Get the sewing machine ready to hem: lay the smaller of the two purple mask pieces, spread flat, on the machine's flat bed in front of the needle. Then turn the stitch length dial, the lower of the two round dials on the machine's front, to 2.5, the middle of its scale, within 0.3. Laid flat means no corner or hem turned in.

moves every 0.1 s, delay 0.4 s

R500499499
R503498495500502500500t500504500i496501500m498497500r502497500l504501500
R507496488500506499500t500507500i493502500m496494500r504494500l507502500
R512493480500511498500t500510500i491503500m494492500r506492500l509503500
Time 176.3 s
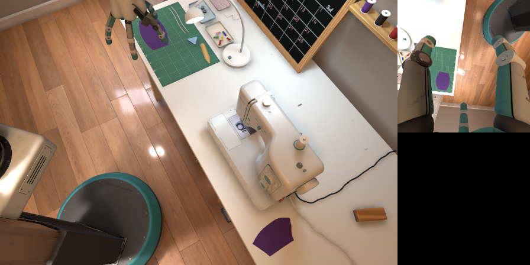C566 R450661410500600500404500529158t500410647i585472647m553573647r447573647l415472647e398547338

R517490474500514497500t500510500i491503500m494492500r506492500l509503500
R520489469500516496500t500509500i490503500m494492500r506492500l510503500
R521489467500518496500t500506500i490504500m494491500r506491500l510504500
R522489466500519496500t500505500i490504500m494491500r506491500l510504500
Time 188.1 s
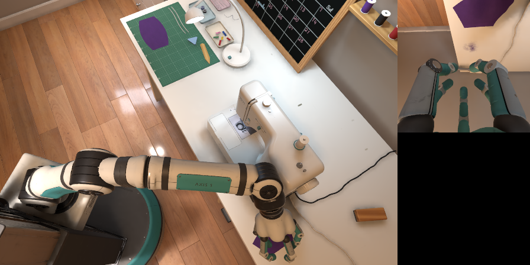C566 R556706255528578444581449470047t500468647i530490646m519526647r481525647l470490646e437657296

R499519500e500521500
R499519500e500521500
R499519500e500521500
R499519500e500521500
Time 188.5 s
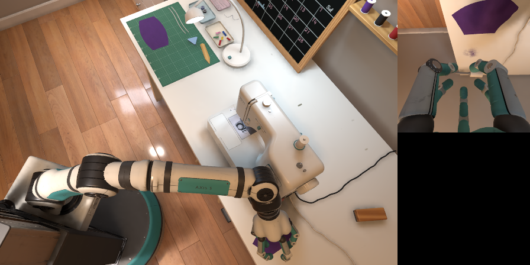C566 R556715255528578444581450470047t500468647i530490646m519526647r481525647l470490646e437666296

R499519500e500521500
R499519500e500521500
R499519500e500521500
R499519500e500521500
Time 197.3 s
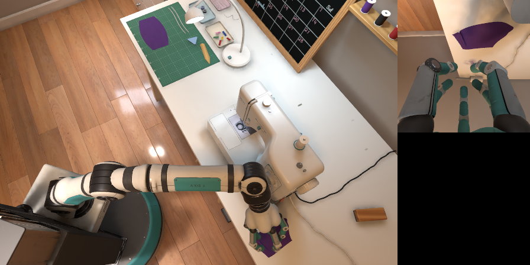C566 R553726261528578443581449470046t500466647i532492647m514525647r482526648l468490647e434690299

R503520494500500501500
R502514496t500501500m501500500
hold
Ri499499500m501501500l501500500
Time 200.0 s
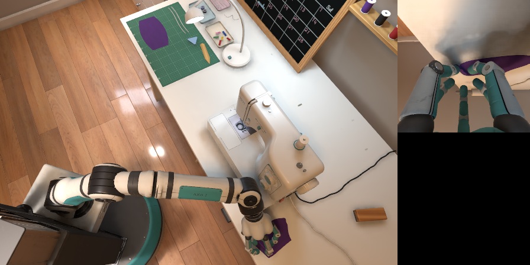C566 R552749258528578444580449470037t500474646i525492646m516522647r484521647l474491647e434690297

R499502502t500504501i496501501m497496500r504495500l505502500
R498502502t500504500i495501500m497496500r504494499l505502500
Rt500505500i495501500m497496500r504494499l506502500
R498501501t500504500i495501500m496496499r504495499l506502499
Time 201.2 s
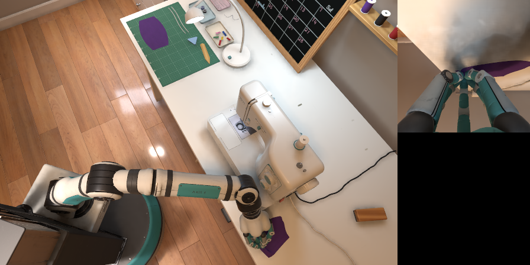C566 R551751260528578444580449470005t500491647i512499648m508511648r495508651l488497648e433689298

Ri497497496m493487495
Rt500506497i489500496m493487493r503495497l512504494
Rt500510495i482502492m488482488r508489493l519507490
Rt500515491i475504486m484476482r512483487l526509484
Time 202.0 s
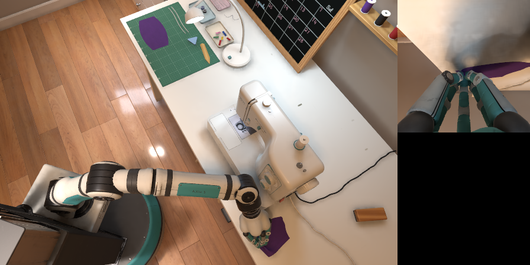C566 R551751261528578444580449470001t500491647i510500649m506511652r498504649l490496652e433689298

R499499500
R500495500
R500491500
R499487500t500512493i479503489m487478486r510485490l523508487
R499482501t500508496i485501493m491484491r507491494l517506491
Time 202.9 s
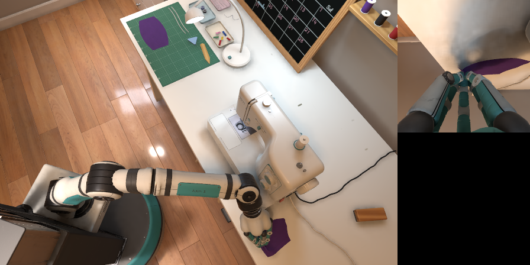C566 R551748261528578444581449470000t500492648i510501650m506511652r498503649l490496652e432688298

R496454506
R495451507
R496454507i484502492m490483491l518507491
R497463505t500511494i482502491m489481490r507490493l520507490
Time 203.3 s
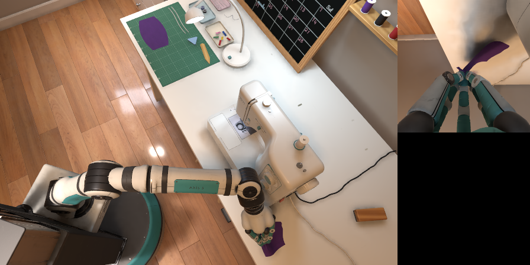C566 R551736262528578444581449470001t500491648i510500650m506511652r498502649l490496652e431687299

R497474503t500513493i480503489m487479488r509488492l522508488
R497486501500500499500i479503489l522508488
R498494500t500510495i484502493m490484491r506492495l517507492
hold
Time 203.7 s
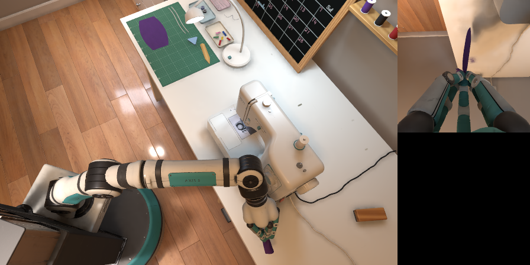C566 R550716265528578444580449470000t500491648i510500650m506511652r498502649l490496652e432688300

R499499500m490483491
hold
hold
hold
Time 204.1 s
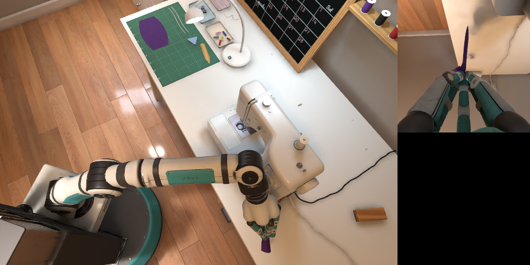C566 R549711265529578444580448470000t500490649i510500651m506511652r499501648l490496652e432688300

hold
hold
hold
hold
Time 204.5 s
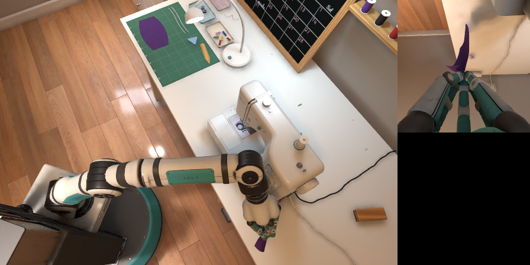C566 R549711265529578444580448470000t500490649i510500651m506511652r499501648l490496652e432688300

hold
hold
hold
hold
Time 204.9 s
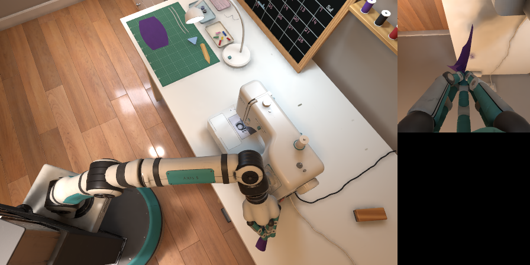C566 R549711265529578444580448470000t500490649i510500651m506511652r499501648l490496652e432688300

hold
hold
R497493508500497500500
R494486518499494500500
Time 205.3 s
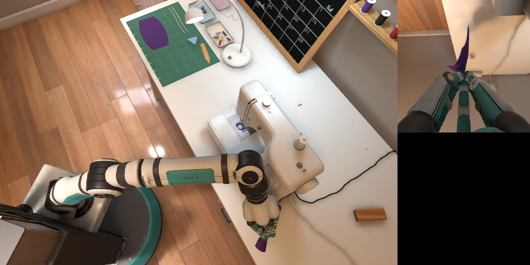C566 R549711265529578444580448470000t500490649i510500651m506511652r499501648l490496652e432688300

R490480529499491500500
R487479536500489500500
R483482542500487500500
R479488545500487499500
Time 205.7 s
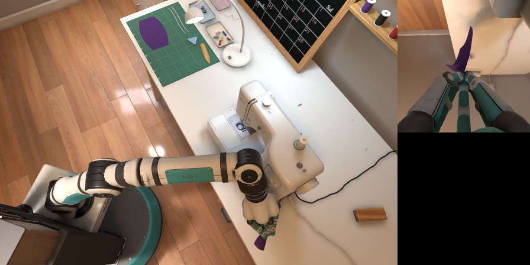C566 R548709268530578445581448472000t500490649i510500651m506511652r499501648l490496652e432688300

R477493547500486499500
R476495546500486500500t500511494i482503492r506492495l519507491
R475497546500486500500
R475498546500486499500t500512493i480503490m488480489r507490493l521508489
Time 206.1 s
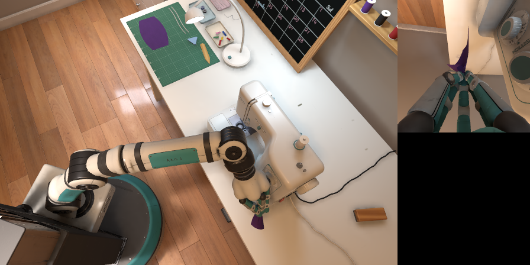C566 R543702284539577450584448487000t500490649i510500651m506511652r499501648l490496652e422680304

R474499546500486499500t500511494i482503492m489482491r506492495l518507491
R475499546500486500500t500512493i480503490m488480489r507490493l520508489
R475499546501486500500t500511494i482503492m489482491r506492495l518507491
R475499546501487500500t500512493i480503490m488480489r507490493l520508489
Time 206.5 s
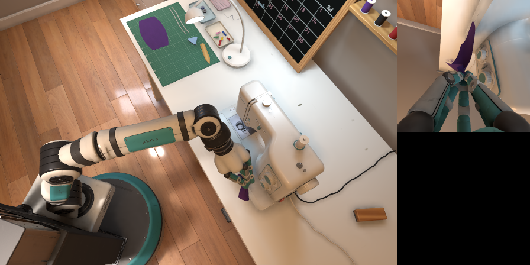C566 R533700304550576459585447504000t500490649i510500651m506511652r499501648l490496652e406671307

R475499546500487500500t500511494i483502492m490482491r506492495l518507491
R476499546500486500500
R476499545500486500500t500512493i480503490m488480489r507490493l520508489
R476500545500486500500t500514492i478504489m487479488r509488492l522508488
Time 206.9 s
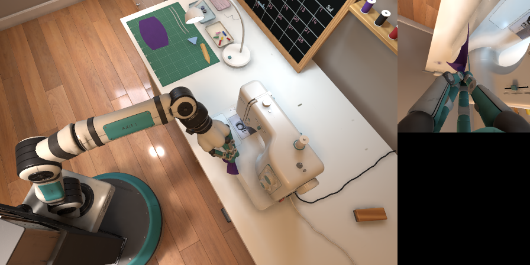C566 R523700324558576470581446521000t500490649i510500651m505511652r499501648l490496652e393667308

R477501546500485500500t500512493i480503490m488481489r507490493l520508489
R477501546500485500500t500514492i478504488m487479488r509488492l522508488
R479503546500485499500t500512493i481503490m488481489r507490493l520508490
R482506547501485499500t500511494i483503491m490482490r506492494l518507491
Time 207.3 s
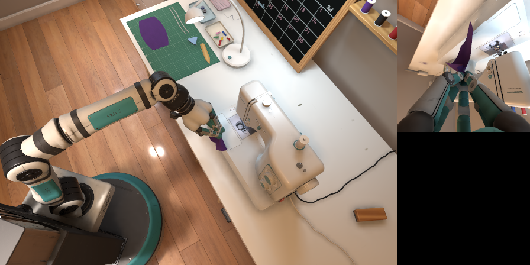C566 R513700344563575481575446538000t500490649i510500651m505510652r499501648l491496652e385665308

R488510548501485500500r506492495
R495514548500485500500t500513493i481504490m488481489r507490493l520508489
R507518545500485500500t500514492i478504489m487479488r509489492l523509488
R517521539500485499500t500515491i476505487m486478486r510487490l525510486
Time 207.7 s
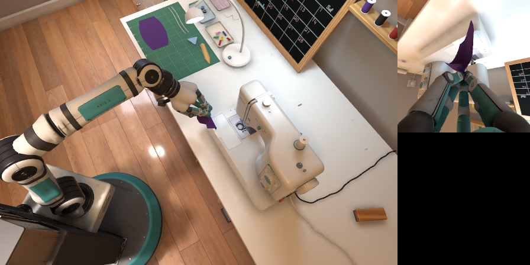C566 R504702365567574495565445553000t500490649i510500651m505510652r499501648l491496652e381664307

R527521528500486499500t500517490i474506485m485476485r511485489l526510485
R531518516500488499500t500518489i473506483m483474483r512484487l528511483
R528513508501491500500i473506484
R521509503501493500500
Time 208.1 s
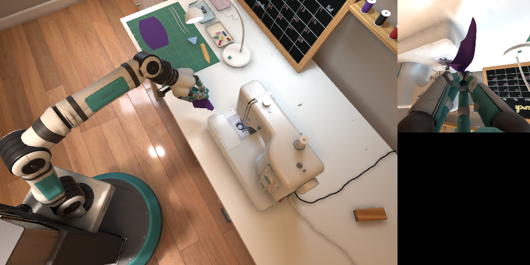C566 R504708385567574509552446566000t500490649i509499651m505510652r499501648l491495652e384665312

R511504500t500516491i476505487m485477486r510486490l525510486
Rt500512494i482503491m489482490r507492494l519508490
Rt500511494i484503492m491484491r505493495l517507491
Rt500511494
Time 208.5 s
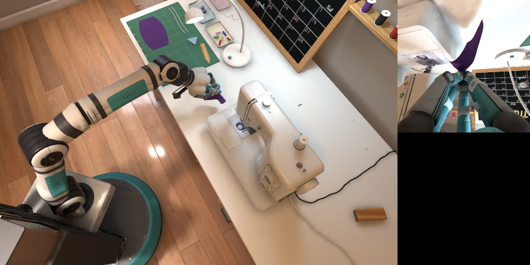C566 R515716393564574519540446574000t500490649i509500651m505510652r499500648l491495652e394668318

Ri483503492
Rr505494496
hold
hold
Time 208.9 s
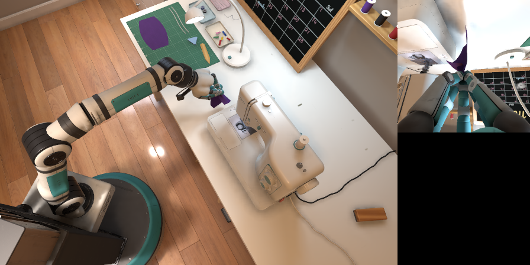C566 R517716393564574521539445574000t500489649i510499651m505510652r499500647l490495652e395669318

R500499499
hold
hold
hold
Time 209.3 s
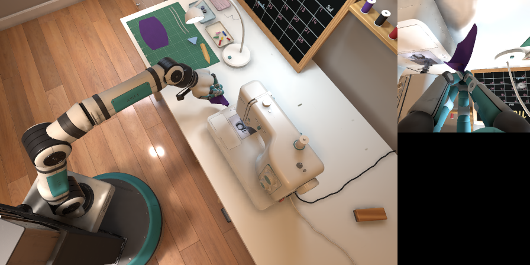C566 R517716393564574521539445574000t500489649i510499651m505510652r499500648l490495652e395669318

hold
hold
hold
hold
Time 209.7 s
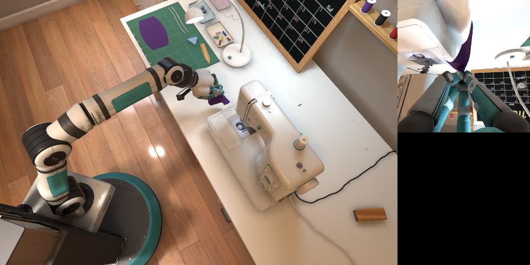C566 R517716393564574521539445574000t500489649i510499651m505510652r499500648l490495652e395669318

hold
hold
hold
hold
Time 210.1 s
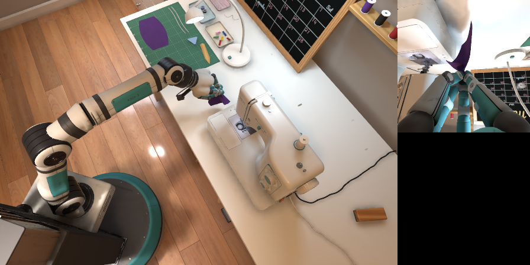C566 R517716393564574521539445574000t500489649i510499651m505510652r499500648l490495652e395669318

hold
hold
hold
hold
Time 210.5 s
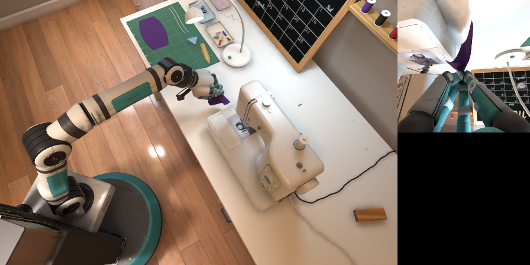C566 R517716393564574521539445574000t500489649i510499651m505510652r499500648l490495652e395669318

hold
hold
hold
hold
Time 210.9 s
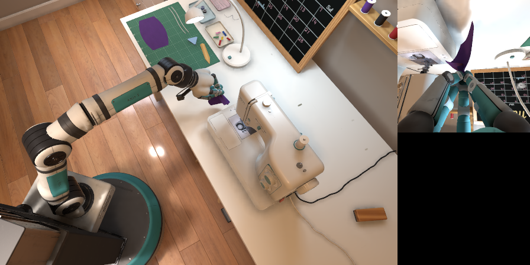C566 R517716393564574521539445574000t500489649i510499651m505510652r499500648l490495652e395669318

R500502488
R501505477
R502508468
R504509463
R506509462
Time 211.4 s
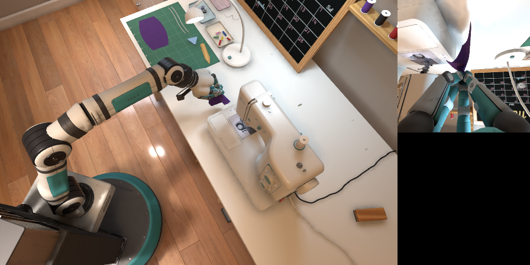C566 R517716393564574521539445574000t500489649i510499651m505510652r499500648l490495652e395669318

R507508463
R508507464
R510505465
R510505465
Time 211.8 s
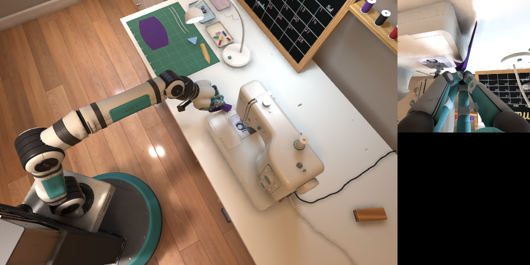C566 R518720381564574521538445574000t500489649i510499651m505510652r499500648l490495652e392667313

R510505466
R509505469
R508505472
R507505476
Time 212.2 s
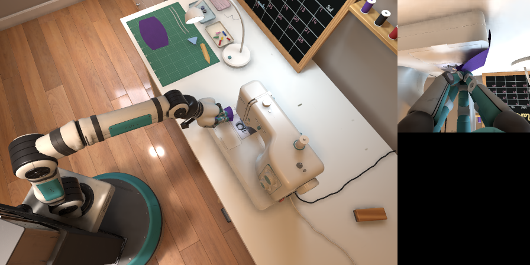C566 R522723366564574521538445574000t500489649i510499651m505510652r499500648l490495652e390666309

R506505480
R504507487
R502509493
R501510497
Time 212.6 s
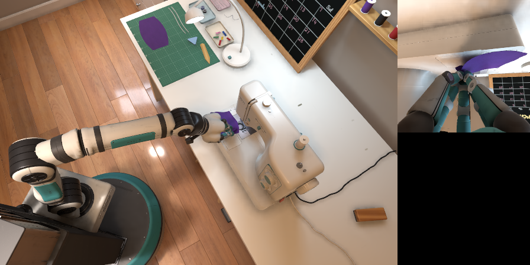C566 R526725352564574521539445574000t500489649i510499651m505510652r499500648l490495652e390666306

R500509500
R500506501
Rt500512494i482504492m490483491r506493495l518508491
Rt500514492i480504490m488481489r507491493l521509489
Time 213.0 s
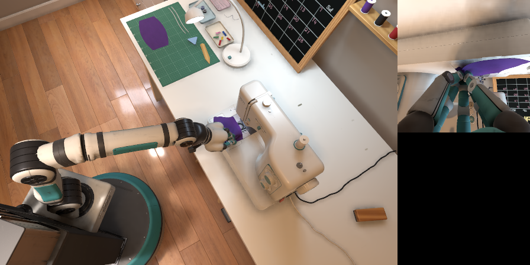C566 R528729346564574521539445574000t500489649i510499651m505510652r499500648l490495652e391666306

Rt500515492i478505489m487479488r509489492l523509488
hold
R501502500t500505495i488501494m494488493r502498498l512506493
R502501500t500487499i509494497m507506497r489516501l491499497
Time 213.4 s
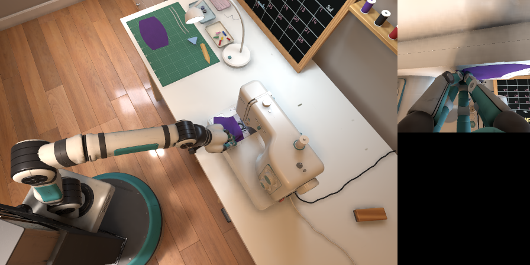C566 R528731346565573521538445574000t500489649i509500651m505510652r499500648l490495652e391666306

R502501499t500477499i523490498m516518495r481528500l477494495
R502500499t500479499i526489496m516519495r481528500l477494495
R502500499t500476500i526490496m512515497r484522499
R502502499t500479500i522491496m506508499l490497499
R502503499t500481501i519492498
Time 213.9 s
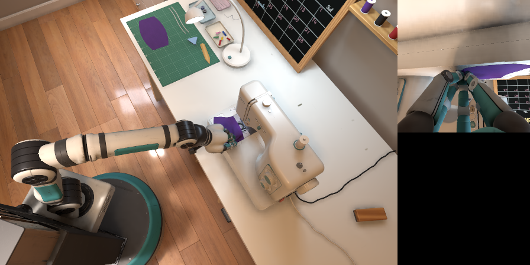C566 R528731346565573521538445574002t500487648i510499651m505511652r499500648l489495652e392666306

R502504499t500484502i515493500
R502505499t500495502i503497502m497495498r504495498l506502498
R502505499t500505501i491501501m492489495r509488495l513505495
R502505499t500510500i483504499m489484493r512484493l519506493
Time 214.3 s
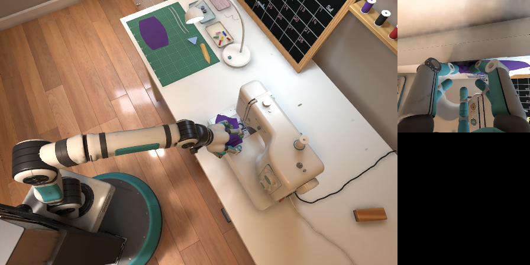C566 R530729346565573521538445574051t500468643i531491643m520528647r480528647l467489647e392666306

R503503499t500509499
R503500499t500506500i490502499r505493497l509503497
R502498499t500501502i499500502m500500502r500500502l500500502
R501497499t500492505i511497506m510514507r489515507l483495507
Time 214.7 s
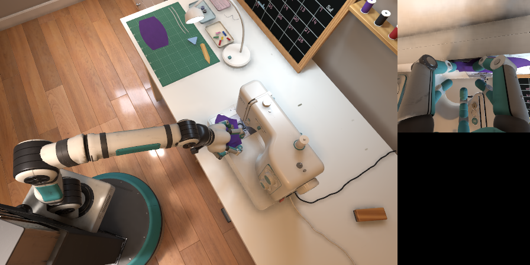C566 R530729345564574521539445574048t500465643i535490642m518525645r482524645l471490645e393667306

R501497499t500489503i513496505m511516506r488516506l481494506
R502497499t500491502
R502499499t500492501m504506501
R502500499i504498501
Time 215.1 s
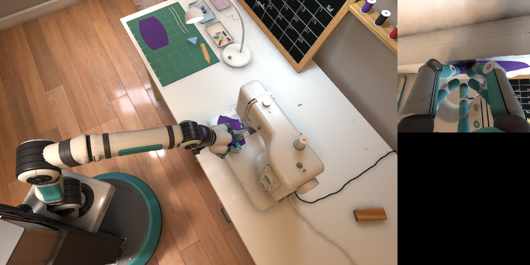C566 R531729345564574521539445574024t500474643i522493642m510514640r490513640l484495640e394667306

R502500498t500494501
R502500498i503498500
R502498499t500495501i503499500
R499492498t500496502
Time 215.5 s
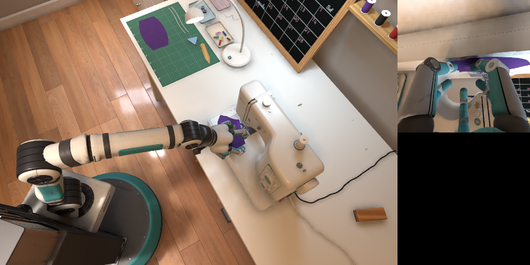C566 R532728345565573521538445574054t500466646i533490646m521529646r479529646l466489646e394667306

R496484497i500500501
R489478494t500501500i499500500
R483478491t500504499i498501500
R483481491
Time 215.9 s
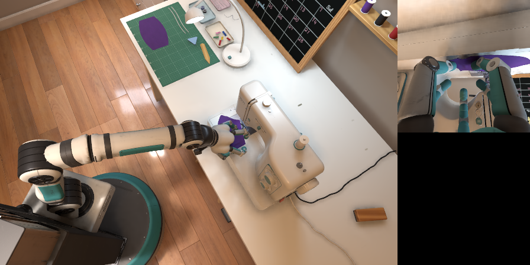C566 R533727344564574521539445574057t500462646i536488646m521529646r479529646l466489646e395667306

R487486493
R493493496
hold
hold
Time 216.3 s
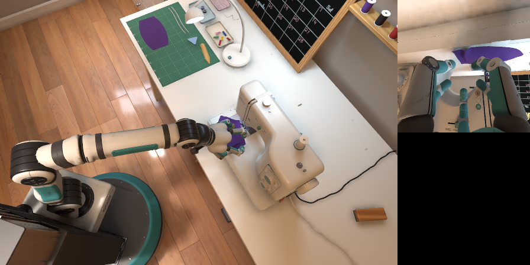C566 R529720342565574521539445574058t500461647i536488647m521529646r478529646l466489646e390666305

hold
hold
hold
R500500501
hold
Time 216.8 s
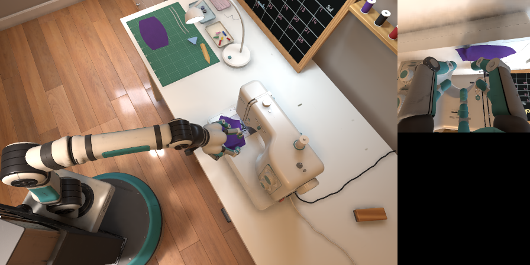C566 R526716340564574521539445574057t500463647i535489647m521529646r478529646l466489646e387665304

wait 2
R498499494503501499500t500503500i496501500m498498500r502498500l503501500
R496499487507502498500t500505500i495501500m498496500r503496500l504501500
R494498480512503497500t500505500i495501500m498496500l504501500
R492498475515504497500t500502500i499500500m499499500r501499500l502500500
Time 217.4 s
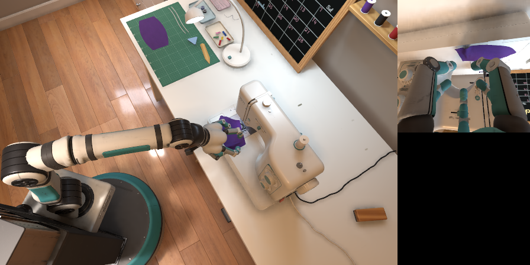C566 R526717340564574521539445574057t500463647i535489647m521529646r478529646l466489646e387665304

R492498472516505496500t500504499i494502498m497496498r503496498l506502498
R492498470517505496500t500501500i499501500m499500500r501499500l501500500
R493499470518505496500t500502499i497501499m499498499r502498499l502501499
R495499469518505496500t500506498i492503497m495493497r505493497l508503497
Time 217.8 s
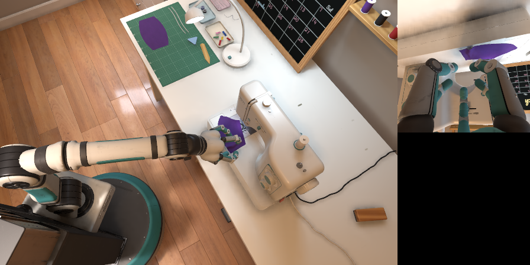C566 R524716335567569528539435565048t500468647i530490647m519526646r481526646l469490646e383664302

R498501467518505496500t500500501i500500501m500500501r500500501l500500501
R502501464518505496500t500502499i496501499m498497499r502497499l503501499
R506503465518505496500t500497501i504498502m502503502r497503502l496499502
R508504467517505496500r498502501
